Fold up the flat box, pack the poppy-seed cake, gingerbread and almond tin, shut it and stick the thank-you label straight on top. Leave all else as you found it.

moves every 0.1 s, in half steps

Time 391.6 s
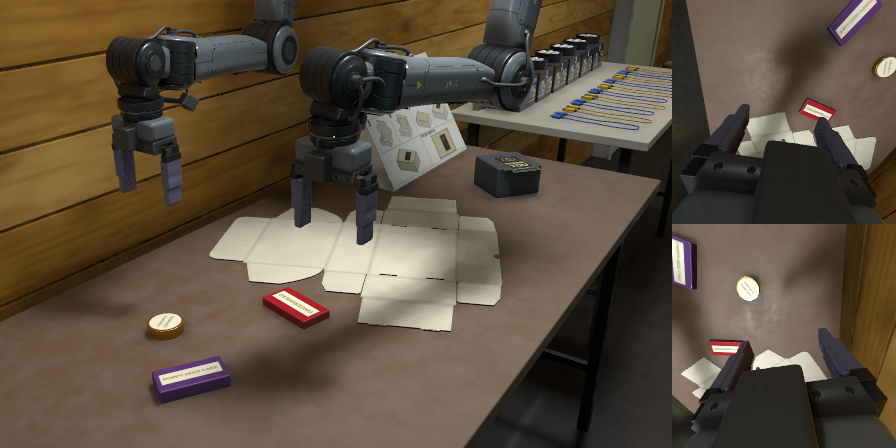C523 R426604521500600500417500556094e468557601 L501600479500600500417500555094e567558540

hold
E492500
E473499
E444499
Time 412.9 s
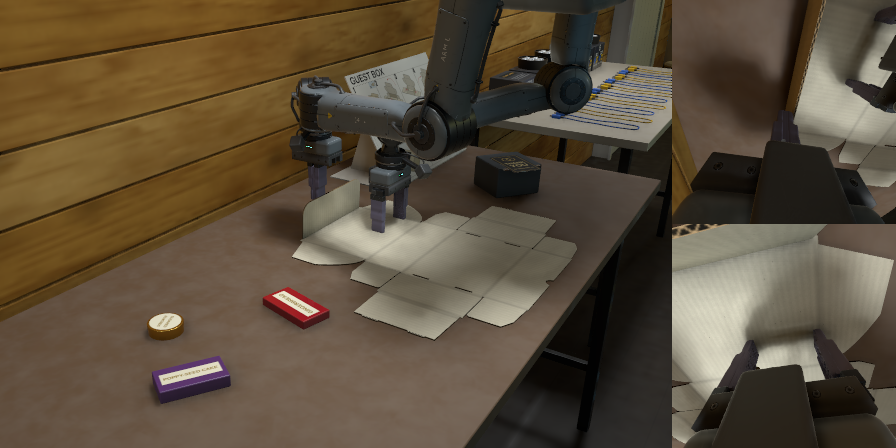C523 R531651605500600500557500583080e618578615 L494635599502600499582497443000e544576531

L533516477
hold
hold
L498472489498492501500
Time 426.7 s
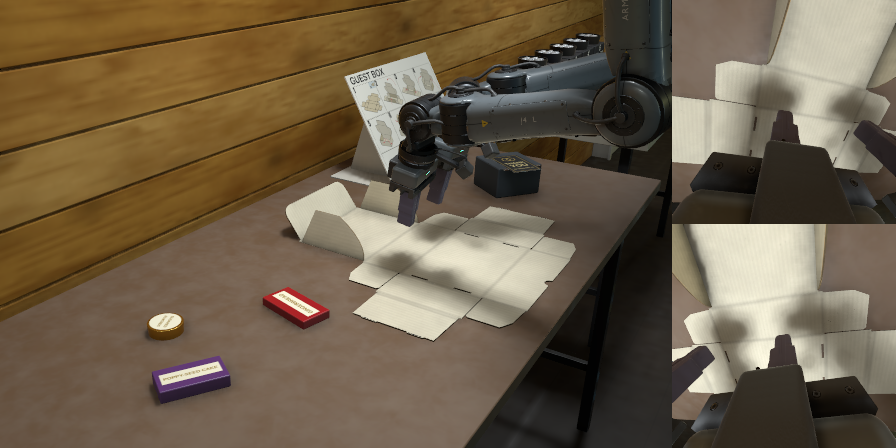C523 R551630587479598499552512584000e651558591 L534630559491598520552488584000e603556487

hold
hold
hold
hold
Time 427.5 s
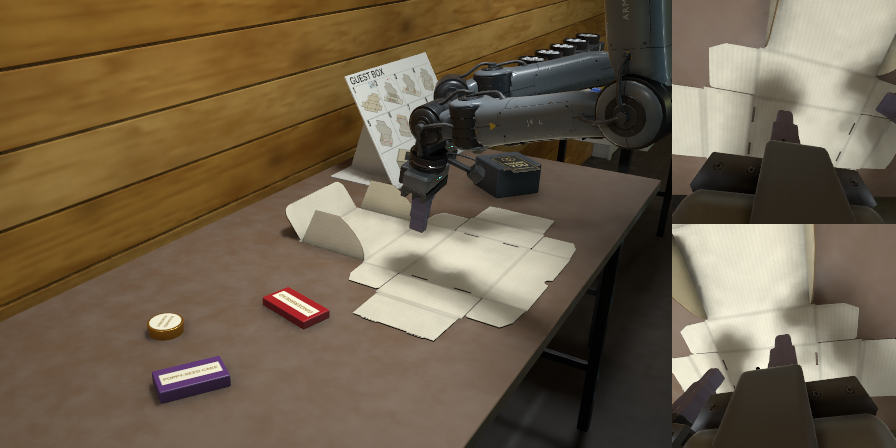C523 R547631595484599499554509584000e644558592 L542634556493599515553491584000e604556482

R461502581500502481540 L591534469487504494540
R460502584500504481540 L592536471487504494540
R463502577501504483528 L589538473487504494540
R477500547 L577548476487504494540
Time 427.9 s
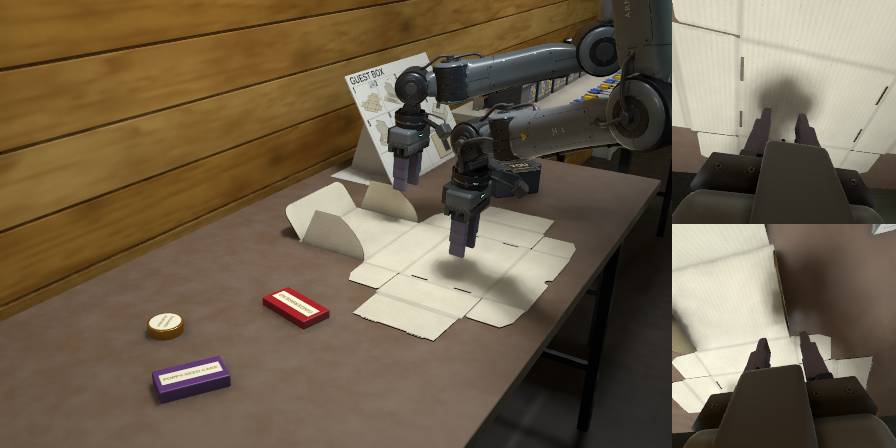C523 R538632612499600500557501582050e626555598 L563642550498600505556497583044e604554473

R492498514501500497500 L560556479490502495536
L535550488
R500500500 L511534498
L499516503
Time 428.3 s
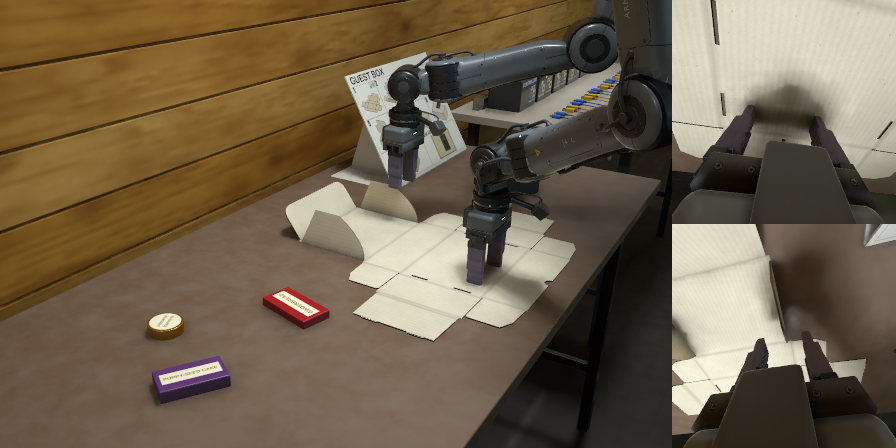C523 R537631614500600500557500582050e624554599 L571651547500600500556500583080e604554474

hold
R501500502
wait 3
R500498504
R500498507
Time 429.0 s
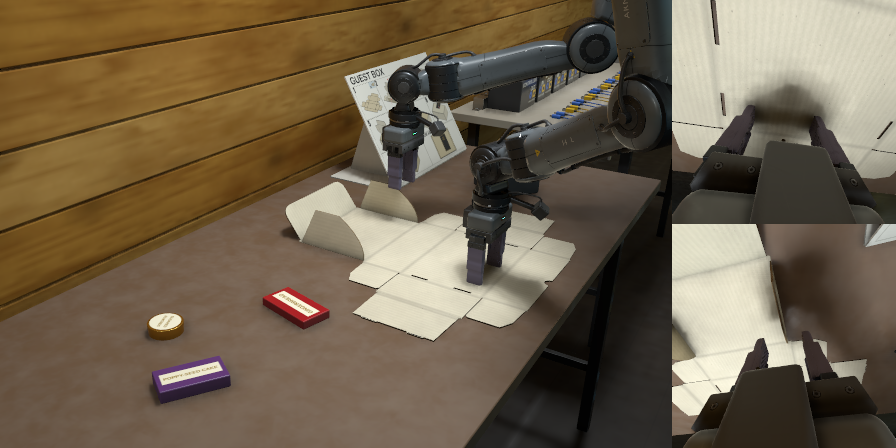C523 R537632614500600500557500582050e624554599 L571651547500600500556500583080e604554474

hold
hold
hold
R500530500
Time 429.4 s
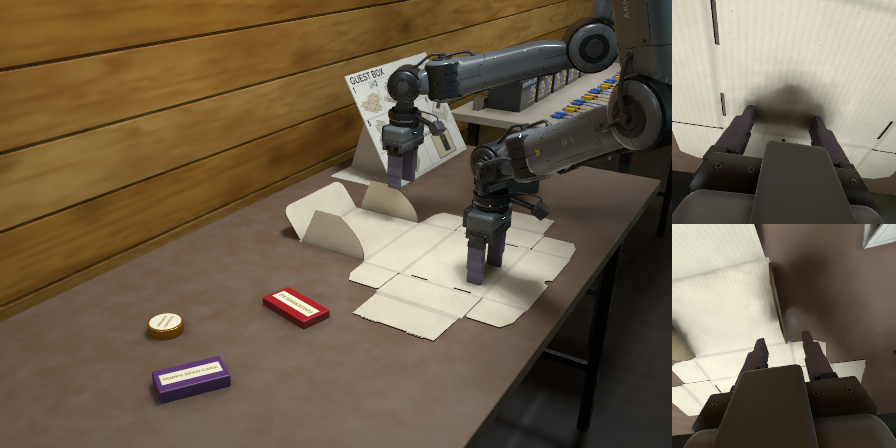C523 R537632615500600500557500582050e624554600 L571651547500600500556500583080e604554474

R497564499
R496574498500498500500
R494568499
R497552502
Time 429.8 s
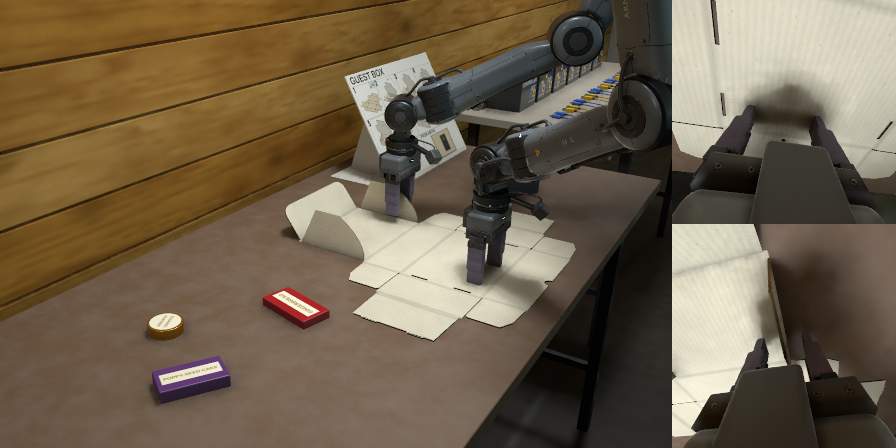C523 R536648614500600500556500583050e616551600 L571651547500600500556500583080e604554474

R499532503
R501514502
R501504502
hold
R501500502502500499460
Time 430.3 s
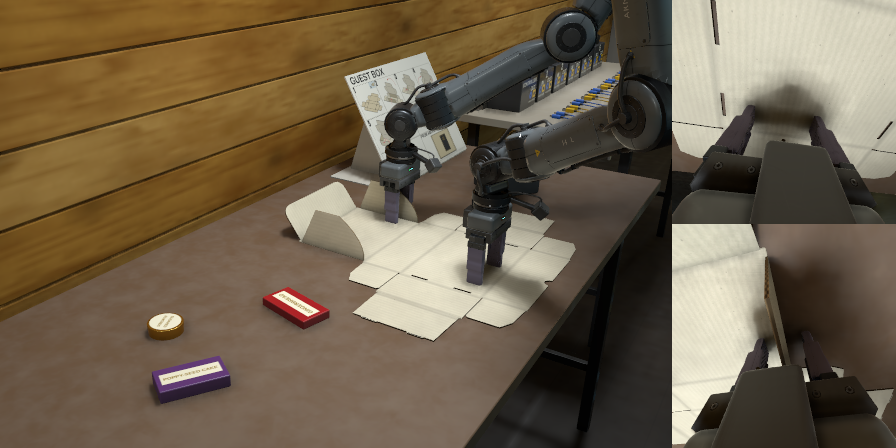C523 R536651614500600500556500583050e613549601 L571651547500600500556500583080e604554474

R501498502502500499460
R499498503500500500460
hold
R501500502500500500460
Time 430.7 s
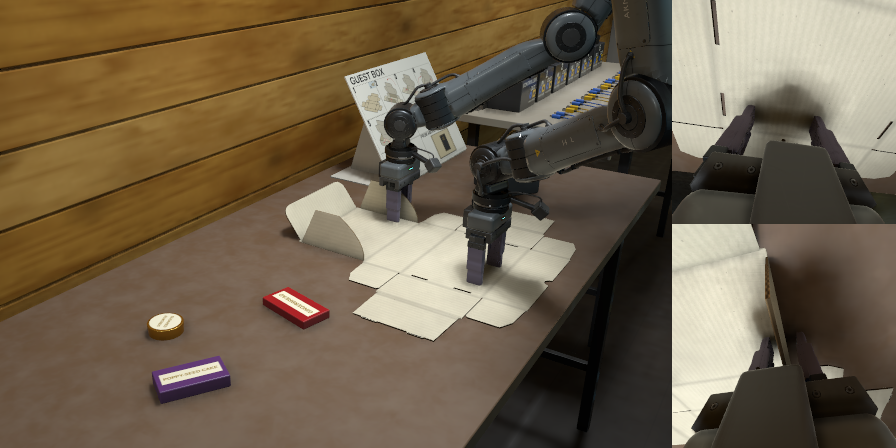C523 R536651614500600500556500583027e613549601 L571651547500600500556500583080e604554474

R501500502500500500473
hold
hold
R500496500
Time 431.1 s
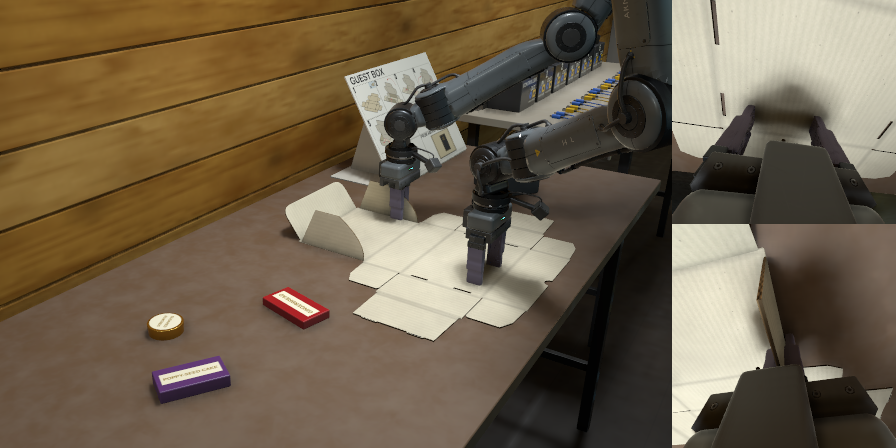C523 R536651614500600500556500583006e613549601 L571651547500600500556500583080e604554474

R503476498
R508452495
R517444489
R524446485
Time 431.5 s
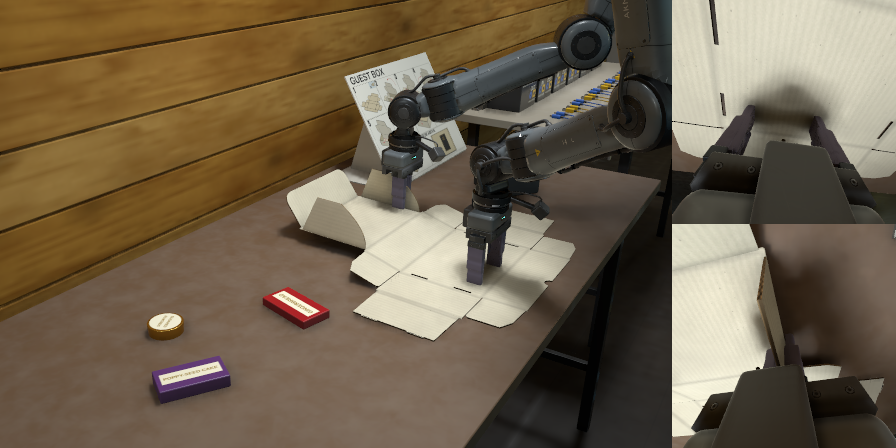C523 R538643613498600502556500583007e621553599 L571651547500600500556500583080e604554474

R532452480498500497500
R538456474498500497500
R543462471500500500500
R545468470502500503500
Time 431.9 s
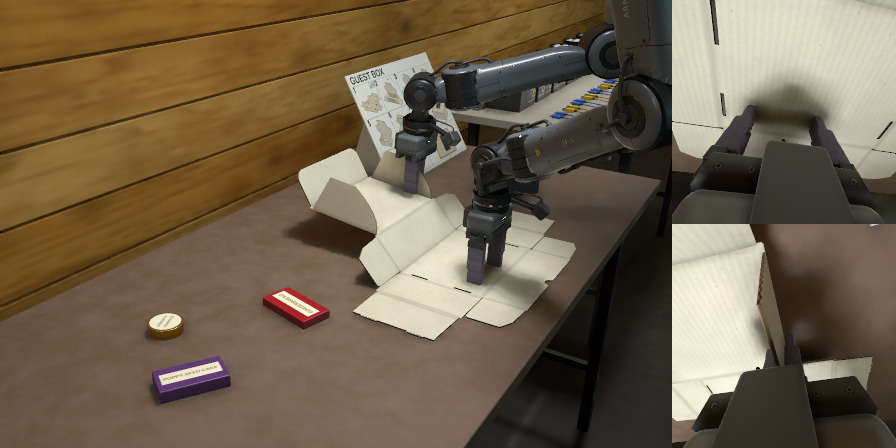C523 R544633609495600504556500583006e634557598 L571651547500600500557500582080e604554474

R548476468503500505500
R550482467504500507500
R549490465506500510500
R549498465508500514500
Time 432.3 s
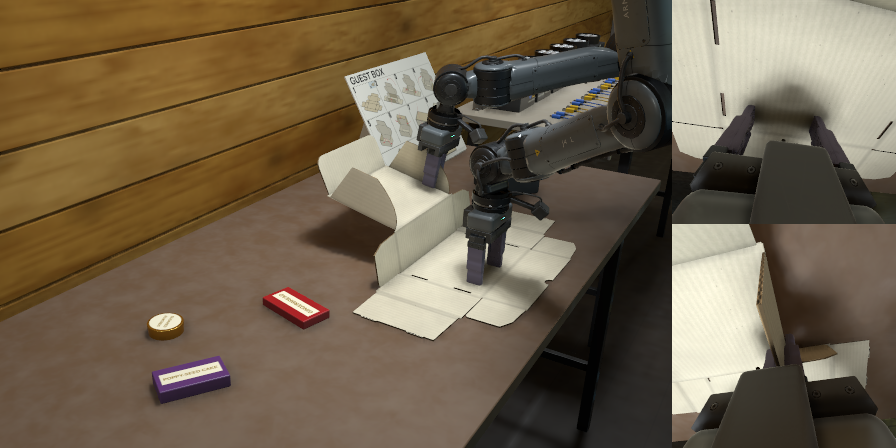C523 R553628603486599510556500583006e649558601 L571651547500600500557500582080e604554474

R547504466511500517500
R545510467512500519500
R544518468513498520500
R542524469514498522500
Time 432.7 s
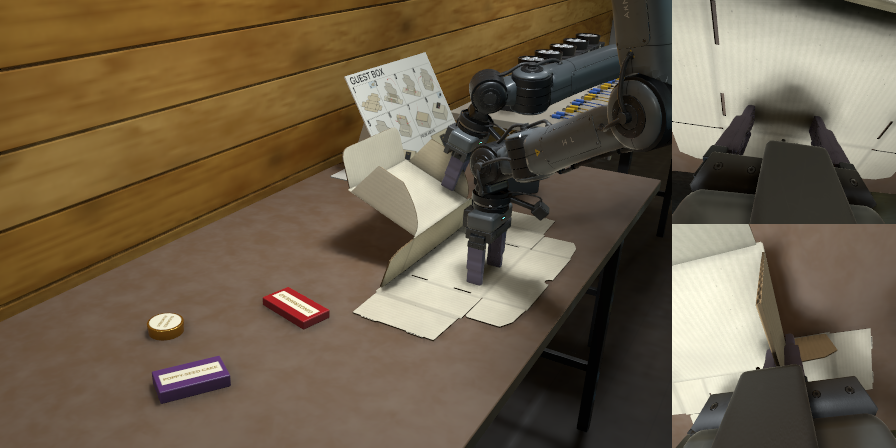C523 R562627597473594519556500583006e660556612 L571651547500600500557500582080e604554474

R537530472515500524500
R529530479515500524500e502496522
R516524488513498520500
R507518493510498515500
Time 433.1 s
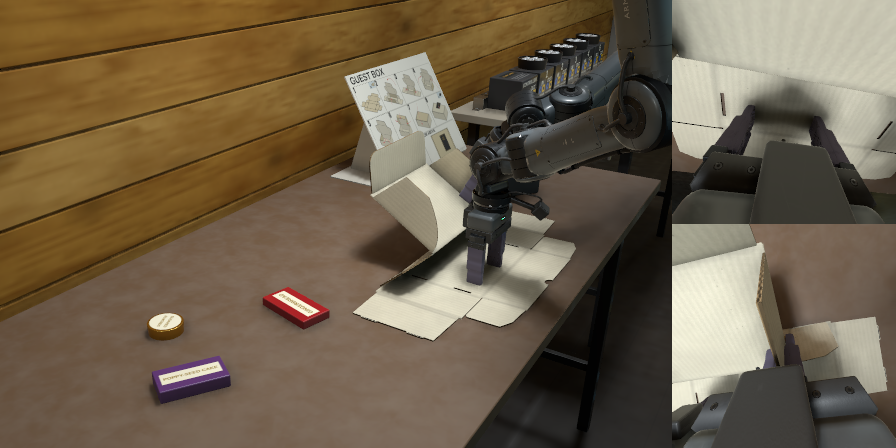C523 R569631592460587528556500583006e661555617 L571651547500600500557500582080e604554474

R506520494507500512500
R507522496507500512500
R507524496507500512500
R507526496508500514500
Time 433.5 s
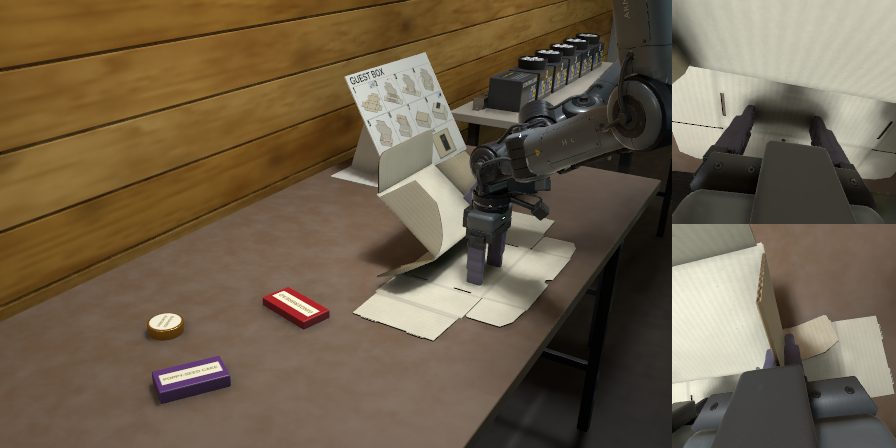C523 R571632591454583532557500582006e662556616 L571651547500600500557500582080e604554474

R508528495508498514500
R508528495508498514500
hold
R503526498
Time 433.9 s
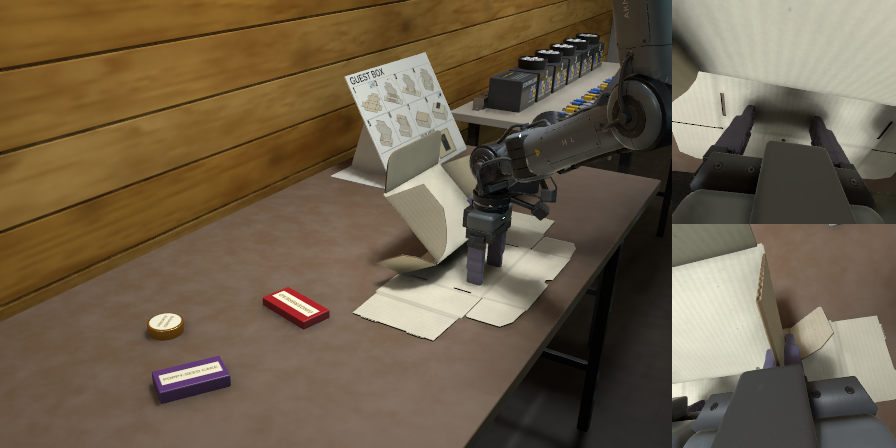C523 R572633590447577536556500583006e662556613 L571651547500600500557500582080e604554474

hold
hold
hold
hold
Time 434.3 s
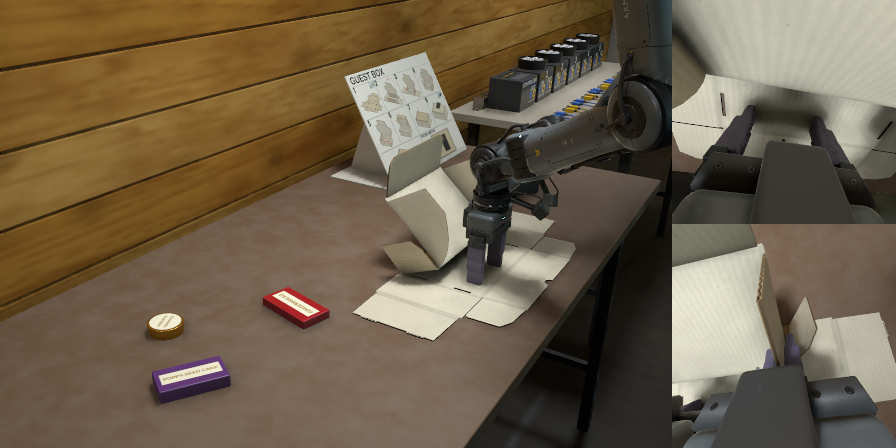C523 R573635589448577536556500583006e662556613 L571651547500600500557500582080e604555474

hold
hold
hold
R481490512495500492500
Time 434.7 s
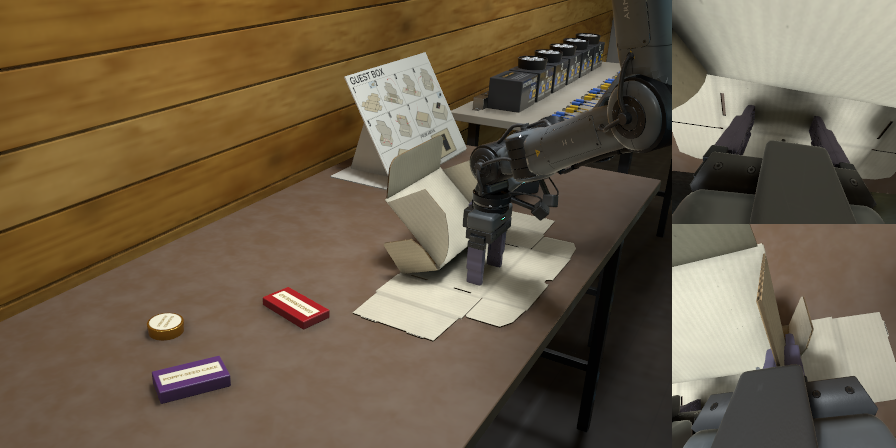C523 R573635589448577536556500583006e662556613 L571651547500600500557500582080e604554474

R468472520488500484500
R460466527487500482500
R457472529489500486500e484496524
R454478531491500489500
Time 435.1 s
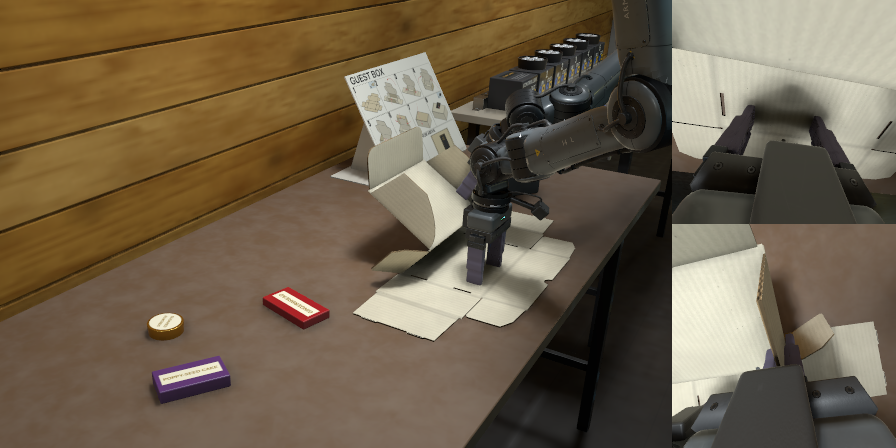C523 R566628594460587527556500583006e660555618 L571651547500600500556500583080e604554474

R451484535493502493500
R450490536497502495500
R453496534498500497534
R471502521
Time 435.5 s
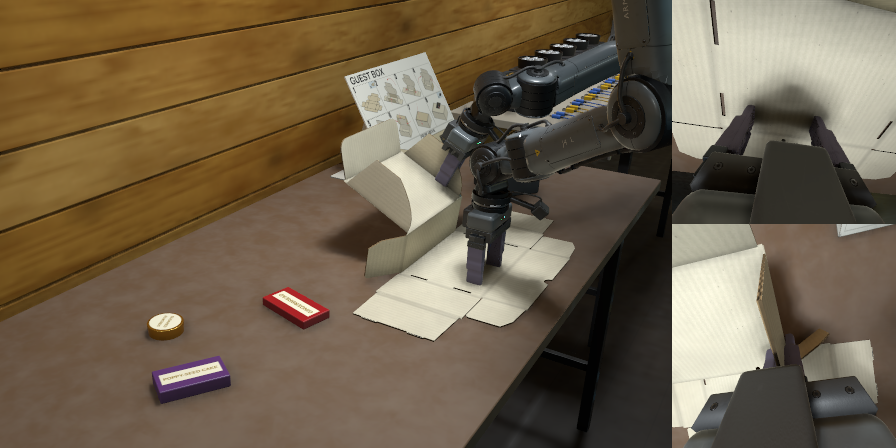C523 R556625601465591523556500583006e656556617 L571651547500600500556500583080e604554474

R491504508
hold
hold
hold
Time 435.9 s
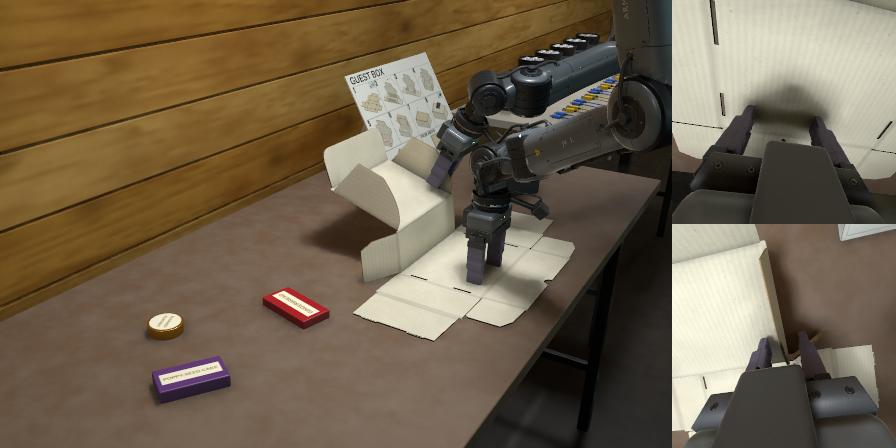C523 R555625602465591524556500583040e656556616 L571651547500600500556500583080e604555474

R503492501 L496510500500502500504
R515458490 L478490502
R529424479500500500460 L455470507500500500500
R539428468501490494500 L432470516
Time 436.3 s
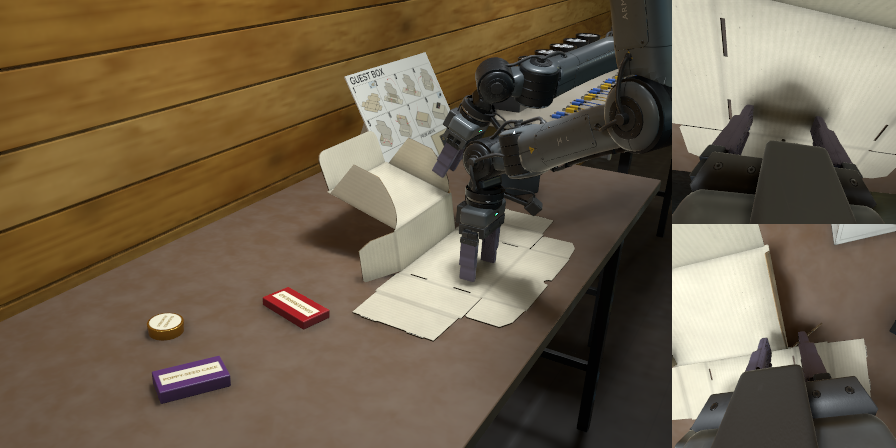C523 R558616599465590524556500583040e656555622 L566648547500600500556500583084e603555475

R545452463504480488500 L422490523
R541484463504472483500 L422510523
R535508466504468481500 L434520520
R533520463503468482500 L463522509
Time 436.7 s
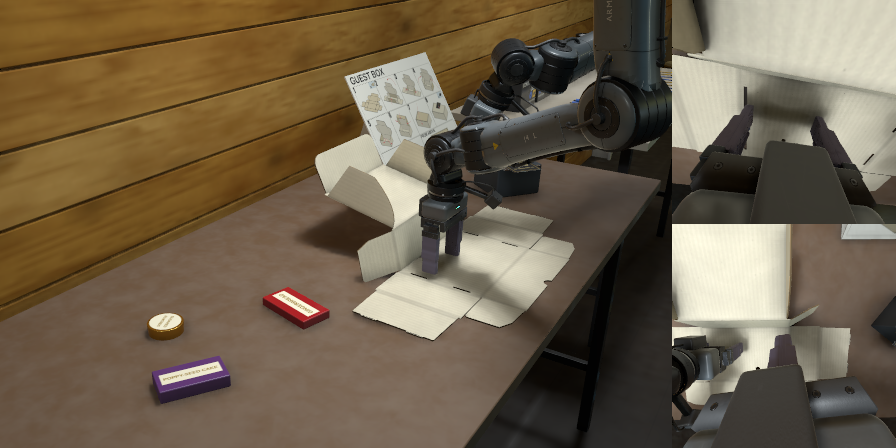C523 R567611591471593520538492592000e654552630 L550649552500600500556500583084e597557484

R530522465504466483500 L488520503
R531524467502466485500 L500520500
R531522467502466485500 L502518499
R531522467500466486500 L502518499
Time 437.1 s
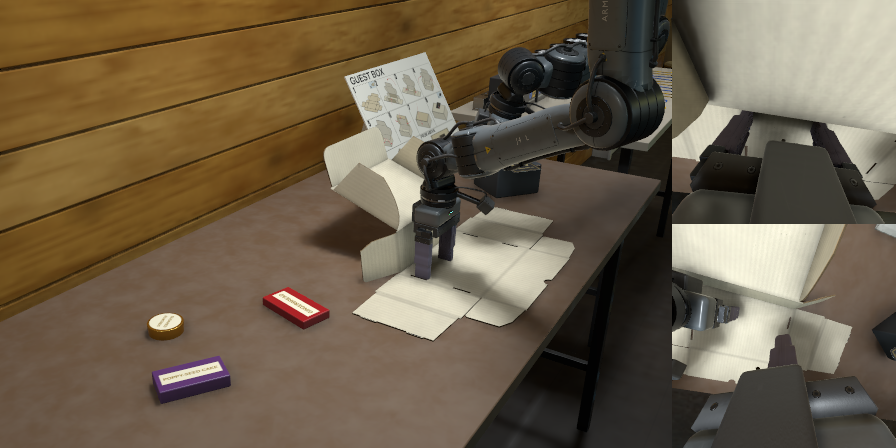C523 R574615583478596515512487599000e658553626 L548651553500600500556500583084e596558486

R530520469500466486500
R532522468499466484500
R529522468499466487500
R533522463500466488500
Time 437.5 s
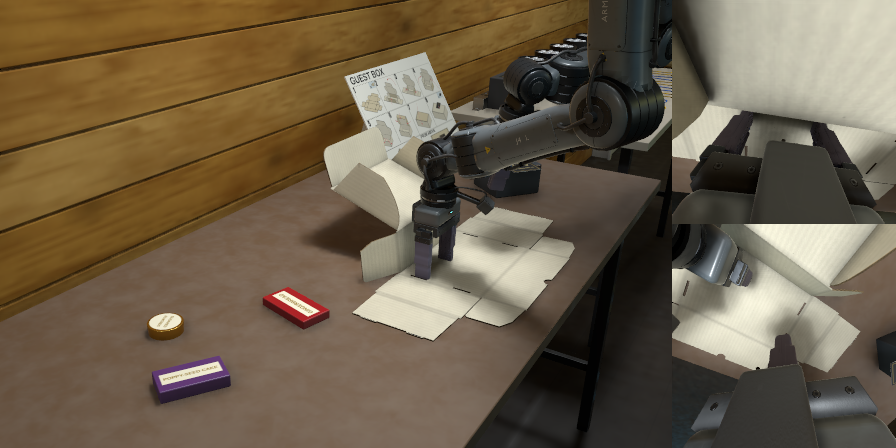C523 R580620576485598510484488598000e663555619 L548651553500600500556500583084e596558486

R537524461500466488500
R541528456499464491500
R545530448500464493500
R547530447500464493500
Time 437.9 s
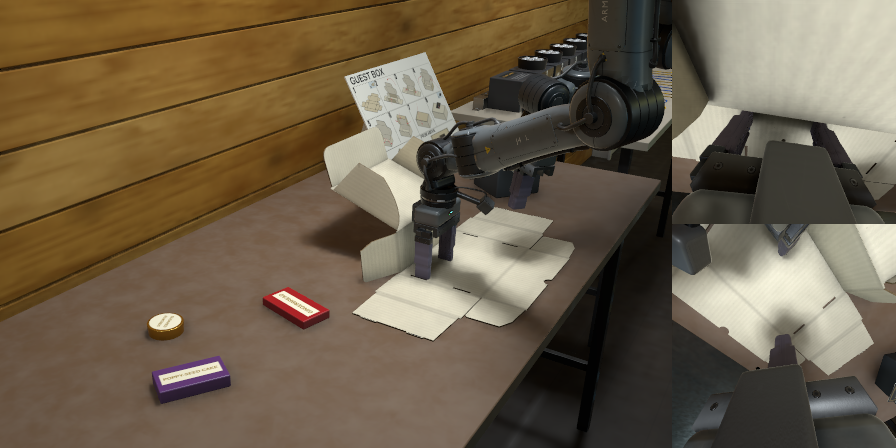C523 R590626565490599507457490590000e664555617 L548651553500600500556500583084e596558486

R547530447500464493500
R549530443499464494500
R548532444499464494500
R549534446499464494500
